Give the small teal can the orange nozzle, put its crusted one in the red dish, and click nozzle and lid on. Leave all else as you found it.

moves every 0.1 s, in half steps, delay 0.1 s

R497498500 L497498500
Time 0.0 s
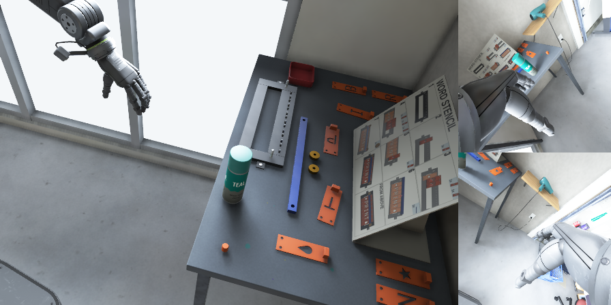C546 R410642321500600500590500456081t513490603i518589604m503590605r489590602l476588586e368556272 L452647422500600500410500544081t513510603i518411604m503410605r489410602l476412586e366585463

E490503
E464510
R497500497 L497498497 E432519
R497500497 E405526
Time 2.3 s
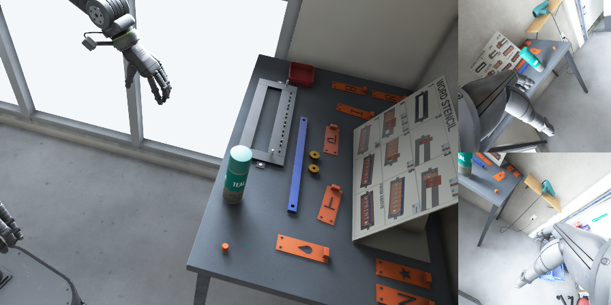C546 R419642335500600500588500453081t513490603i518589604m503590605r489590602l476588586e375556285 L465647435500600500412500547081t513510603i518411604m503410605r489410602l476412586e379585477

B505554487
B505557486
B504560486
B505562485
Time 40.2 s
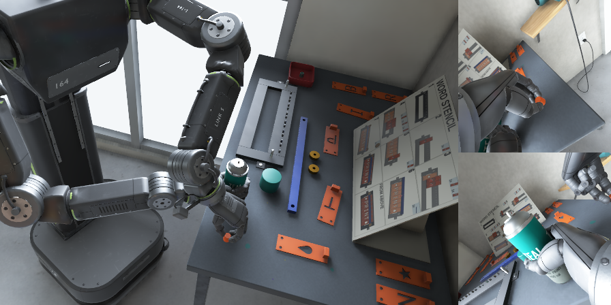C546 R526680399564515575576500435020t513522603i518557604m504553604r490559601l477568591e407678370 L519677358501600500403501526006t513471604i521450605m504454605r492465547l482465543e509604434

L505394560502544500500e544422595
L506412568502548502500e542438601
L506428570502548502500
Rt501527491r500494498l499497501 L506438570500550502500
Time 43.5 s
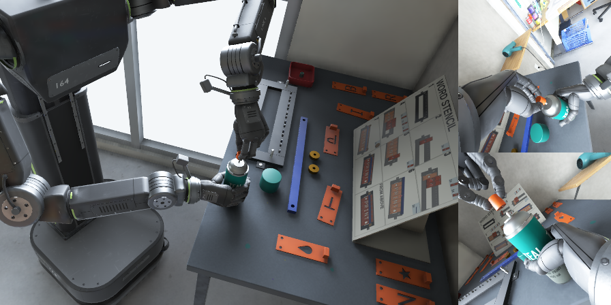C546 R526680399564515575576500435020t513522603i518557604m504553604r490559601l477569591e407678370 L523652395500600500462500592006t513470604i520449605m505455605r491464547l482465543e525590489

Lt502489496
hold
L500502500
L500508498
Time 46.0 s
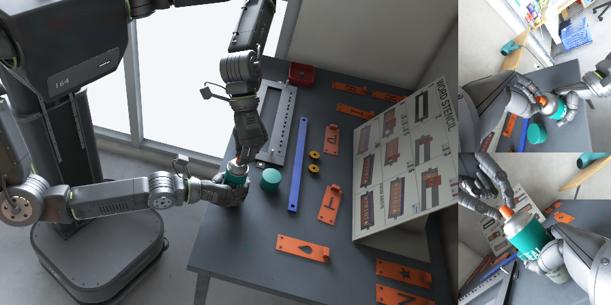C546 R526680399564515575576500435020t514522603i518557604m504553605r490559601l477568591e407677370 L523656395500600500462500592005t512470603i521450605m505455605r491464547l482465543e525592488

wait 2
L498500500t502492497i498507497m500501499
L498502500t500499500i500501500m500501500
Lt500501500i500499500m500499500
Lt500501500i500498500m500498500
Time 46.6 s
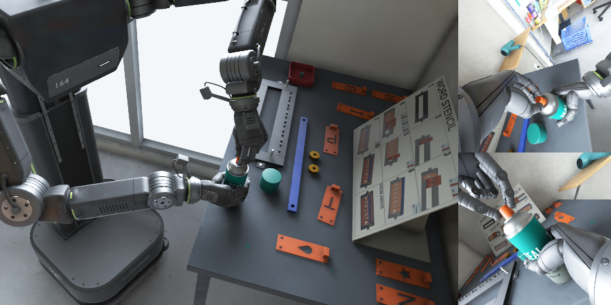C546 R526680399564515575576500435020t514522603i518557604m504553605r490559601l477568591e407677370 L523656395500600500462500592007t512472604i521449605m505455605r491464547l482465543e525591488

Lt500502500i500498500m500497500
L498498500t500502500i500498500m500496500
L498486500t500509500i500492500m500486500r500502502l500501503
L500472500t501514501i499488500m500482501r500501502
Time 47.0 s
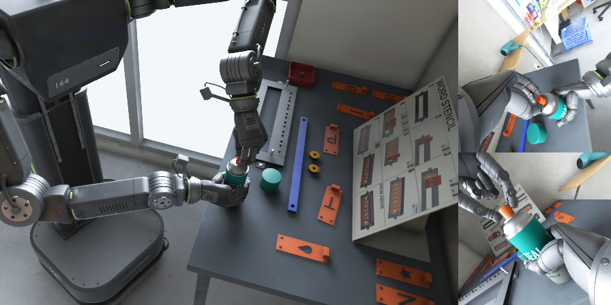C546 R526680399564515575576500435020t514522603i518557604m504553605r490559601l477568591e407677370 L524656395500600500462500592013t512474604i521446605m505451605r491464547l482465543e525591488

L506450504t501518501i499484500m500481501r500502505l501501505
L516438510500498502500t501518500i499483500m500483500r500500504
L547452525500494502500t500518500i500483500m500483500r500500502l500500502
L577478538500490500500r500500502l500500501
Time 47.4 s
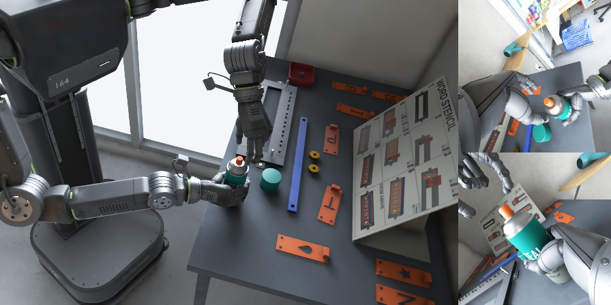C546 R526680399564515575576500435020t514522603i518557604m504553605r490559601l477568591e407677370 L525649395500600500461500592056t513495605i520426606m505427606r491465552l482466548e525589490

L599516550500488500500l500501502
L603548552502488500500r500500502e503530536
L589582544502488500500r500500502
L569604534
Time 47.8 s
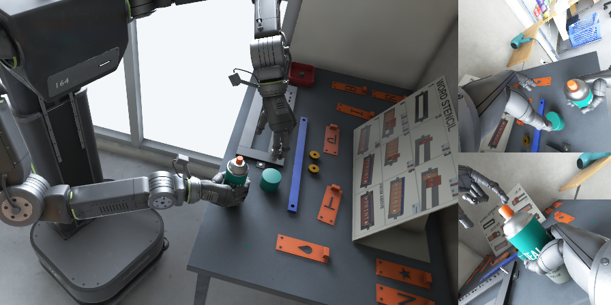C546 R526680399564515575576500435020t514522603i518557604m504553605r490559601l477568591e407677370 L541652403499600500455500590074t512504605i520418606m505418606r491466554l482467550e525592497

L543614521500494498500
L520610512
L506594506e508536484
L500574502
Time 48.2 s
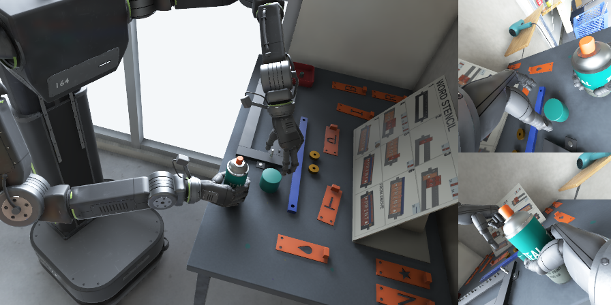C546 R526680399564515575576500435020t514522603i518557604m504553605r490559601l477568591e407677370 L548669407499600500453500588074t512504605i520418606m505418606r491466555l482467550e526600498

L498546500
hold
hold
Rt500527491m500497498l500496501 L496502500
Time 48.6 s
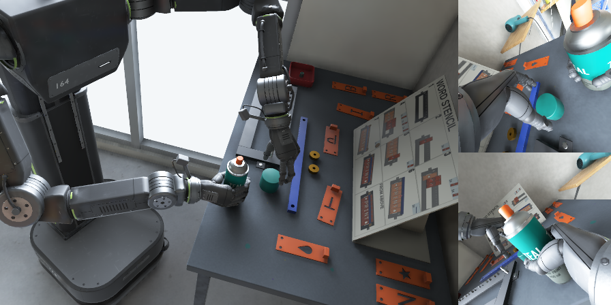C546 R526680399564515575576500435020t514522603i518557604m504553605r490559601l477568591e407678370 L549677407500600500452500588074t512504605i520418606m505418606r491466555l482467550e527603496

hold
hold
Rl500497500 L498510500t500496500i500504500m500504500
L496524500500498500500
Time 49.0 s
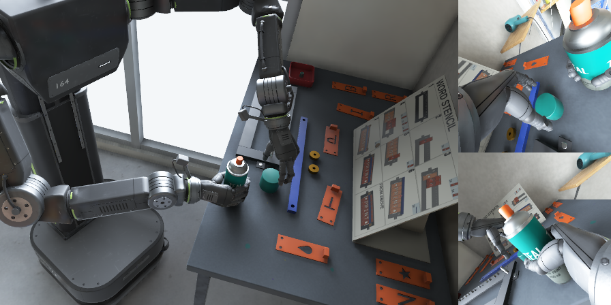C546 R526680399564515575576500435020t513522603i518557604m504553604r490559601l477568591e407678370 L548678407500600500452500588074t512504605i520418606m505418606r491466555l482467550e527603496

L496540498t500496500i500503500
L496546498t500497500
L498546498t500487500i499505500m500506499r500500499l501500498
L498536500t500499500i499500500m500501500r500501500l501500500
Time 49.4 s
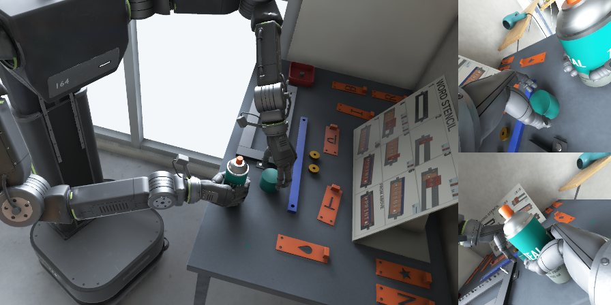C546 R526680399564515575576500435020t513522603i518557604m504553604r490559601l477568591e407678370 L548684407500600500452500588064t512499605i520422606m505422606r491466555l482467550e527606494

L498524500t500491500i500505500m500505499r500500499l500500499
Lt500506500i500498500m500497500r500500501l500500501
hold
hold
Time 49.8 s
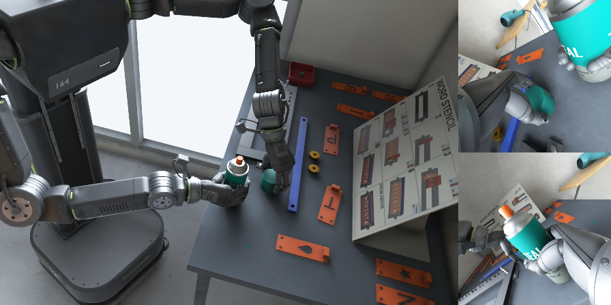C546 R526680399564515575576500435020t513522603i518557604m504553604r490559601l477568591e407678370 L548688407500600500452500588058t512495605i520424606m505424605r492466555l482467550e527609493

hold
Lt500501499
Lt500498500i500503500m500505500
Lt500497500
Lt500496500m500505500
Li500503500m500505500
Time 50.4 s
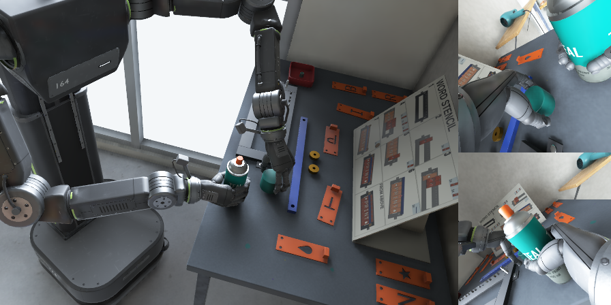C546 R526680399564515575576500435020t513522603i518557604m504553604r490559601l477568591e407678370 L548688406500600500452500588059t512497605i520425606m505426605r492466555l482467550e527609493

Lt500497500m500505500
Lt500496500i500503500m500505500
Li500503500m500505500
Lt500501500m501500500
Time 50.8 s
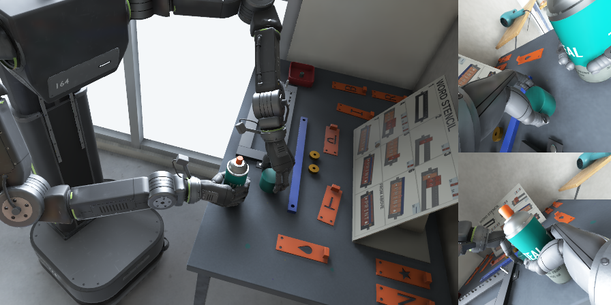C546 R526680399564515575576500435020t513522603i518557604m504553604r490559601l477568591e407678370 L548688406500600500452500588051t513494605i520428606m505432605r492466555l482467550e527609493

Li500503500
Li500503500
Lt500501500i500504500
Li500505500
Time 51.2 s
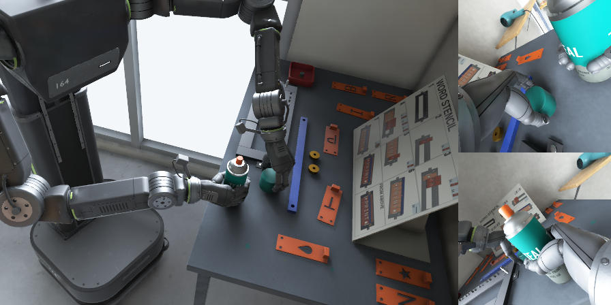C546 R526680399564515575576500435020t513522603i518557604m504553604r490559601l477568591e407678370 L548688407500600500452500588051t513495605i519431606m506431605r492466555l482467550e527609493

hold
Lt500493500i500503499m499504499
Lt501478498i500508498m499510498r500500498l500500498
Lt502466494i499514497m499515496l501500498
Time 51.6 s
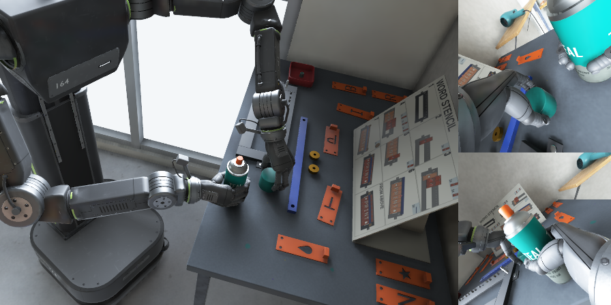C546 R526680399564515575576500435020t513522603i518557604m504553604r490559601l477568591e407678370 L548688407500600500452500588048t512494605i520434605m505434605r492466555l482467550e527609493

L498488500t503466492i498517496m500515495r500500497
L498472500t503465491i498520496m500518495l501499498
L498448500i498521496m500518495r500500498l501500498
L498426500r500500498l500500498e496458510
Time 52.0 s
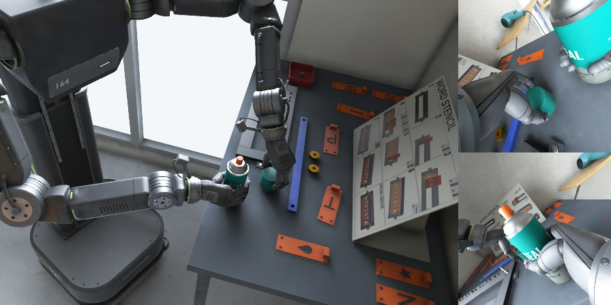C546 R526680399564515575576500435020t513522603i518557604m504553604r490559601l477568591e407678370 L548686407500600500452500588042t513490605i520436605m505436605r492466552l483467547e527609494

L496406500t503466490r500500498l500500498
L494388498
L488376496502502500500r500500498l500500498
L480370490
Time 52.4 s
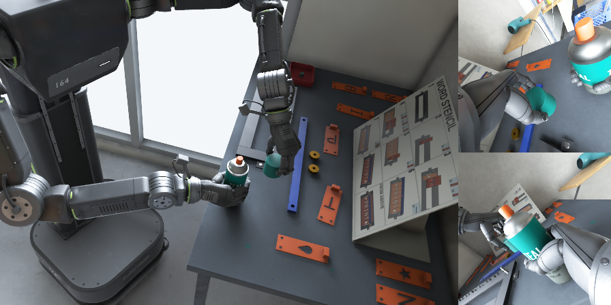C546 R526680399564515575576500435020t513522603i518557604m504553604r490559601l477568591e407677370 L548670406500600500452500587041t513490605i520437606m505437605r492466550l482467545e526602496

L462372481502506500500e488444502
L441382471502508500500r500499498l500499499e488442492
L421400462500510500500
L405420454500512500500
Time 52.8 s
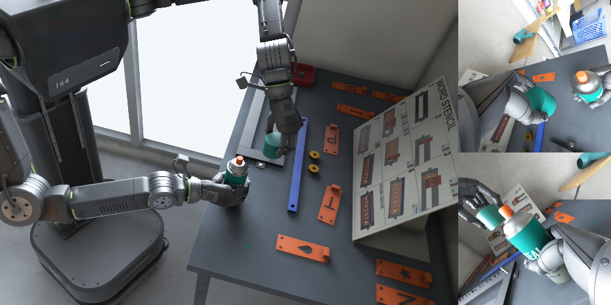C546 R526680399564515575576500435020t513522603i518557604m504553604r490559601l477568591e407677370 L542650403500600500454500589041t513490604i520436606m505436605r492466548l482466543e525593498

L401448452500512500500
L405476454502512500500
L425504464502510500500e499484456
L451528477e503500468
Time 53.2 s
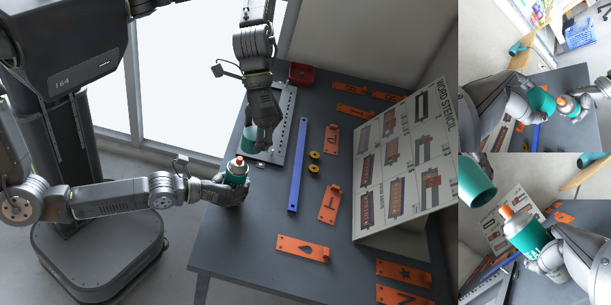C546 R526680399564515575576500435020t513522603i518557604m504553604r490559601l477568591e407678370 L527642396501600500460500592041t513490604i520436606m505436605r492465547l482466543e524587493

L476534489e504506480
L490526496
L494512500498502500500
hold
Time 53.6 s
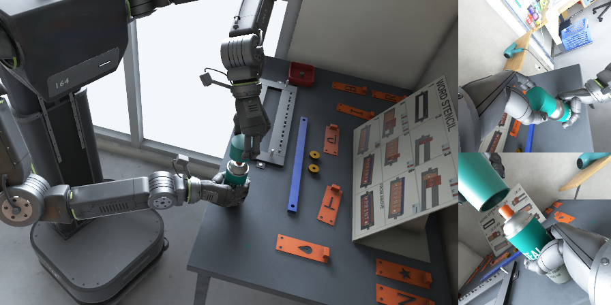C546 R526680399564515575576500435020t513522603i518557604m504553604r490559601l477568591e407678370 L523647394500600501462499592041t513490604i520436606m505436605r492465547l482466543e524587488

Rt499527490i499484495m500498499r500495498
hold
L500500500
L500510500
L502520500
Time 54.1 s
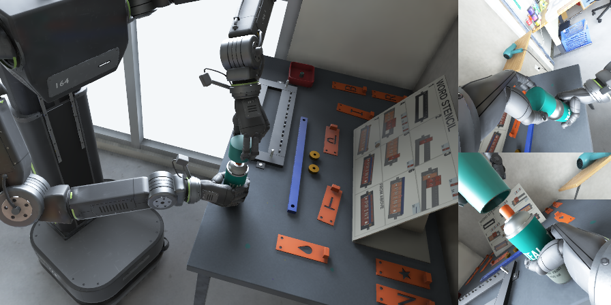C546 R526680399564515575576500435019t513523602i517556603m504553604r490559601l477569591e407678370 L523647394500600500462500593041t513490604i520436606m505436605r492465547l482466543e524587489

L502532500
L500540498
L498538500
L498532500
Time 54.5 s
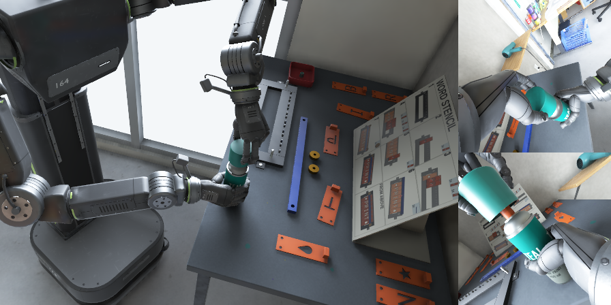C546 R526680399564515575576500435019t513523602i517556603m504553604r490559601l477569591e407678370 L523652394500600500462500593042t513491604i520436606m505436605r492465547l482466543e525589488

L498524500t502472494i499515496m499512496r500499499l500499499
L498520500t501474496i499514497m500511497
L498518500t502473495
L498518500
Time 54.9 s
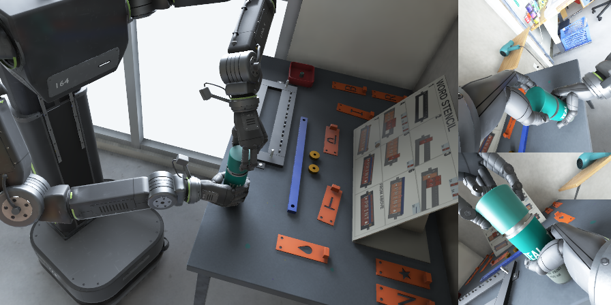C546 R526680399564515575576500435019t513523602i517556603m504553604r490559601l477569591e407678370 L523656394501600500462500593044t512492604i520435606m505436605r492465547l482465542e525592487

L498518500
L498520502t502469494i498516496m499513496e502506494
Lt503466493i498518496m499515496e500502492
L500516502t503463491i498519495m499517495
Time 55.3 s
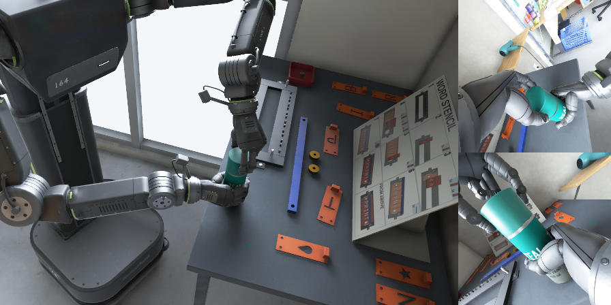C546 R526680399564515575576500435019t513523602i517556603m504553604r490560601l477569591e407677370 L523658393501600500462501593045t512493604i521435605m506435605r492464547l482465542e526593487

L500510502
L500502502
L500494502
Rt500526491i500486497r500495498 L500490502
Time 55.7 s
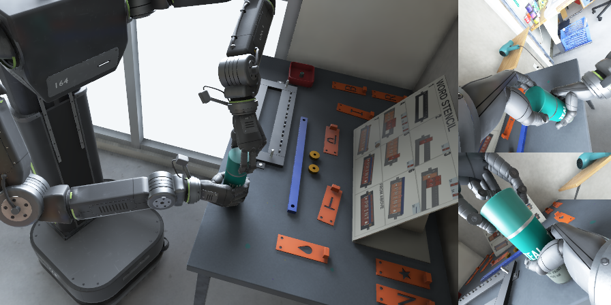C546 R526680399564515575576500435019t513523602i517556603m504553604r490560601l477569591e407678370 L523658393501600500462500593044t512493604i521436605m505436605r492464547l482465542e525592486

L498490502
L498490502
hold
hold
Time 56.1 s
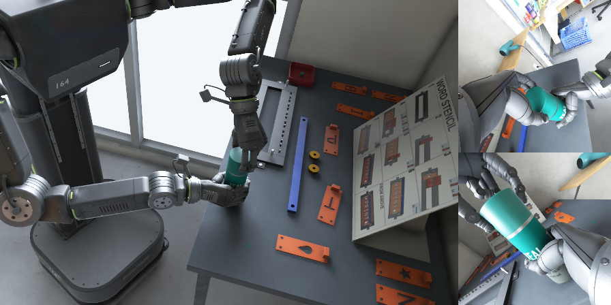C546 R527680399564515575576500435020t513523602i518557603m504553604r490560600l477569591e407678370 L523657394500600500462500593045t512493604i521436605m505436605r492464547l482465542e525591487

hold
R496500500t500514497i500492499m500499500r500497499l500498500 L496496500t501480498i499510499m500509498
R498496500t500499500i500499500m500499500r500499500l500500501e502498504 L496500500t500499500i500501500m500501500
Ri500501500m500501500r500501500l500501500e502500504 L496502500t500501500i500499500m500499500
Rt500500499i500501500m500502500r500502500l500502500 Lt500501500i500498500m500498500
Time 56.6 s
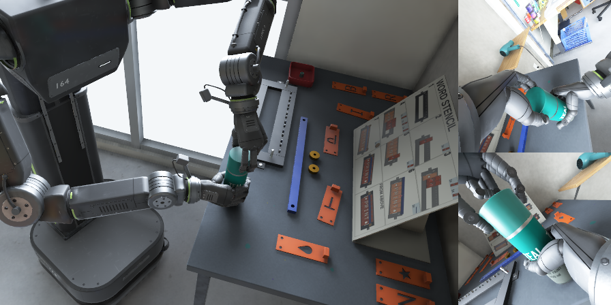C546 R526679399564516575576500435024t513519603i518558604m504553604r490560601l477570591e407678370 L523657394501600500462500593047t512495605i521435606m505435605r492464547l482465542e525591487

Rt500501500i500502500m500503500r500503500l500502500 Lt500501500i500498500m500498500
Rt500499500i500502500m500503500r500503500l500503500 Lt500502500i500497500m500498500
Rt500491502i500510501m500513501r500509501l500506500 Lt500505500i500492500m500492500r500500502l501502502
Rt500482502i500518501m500517501r500514501l500508498 Lt501508500i499487500m500487500r500501503l500502504
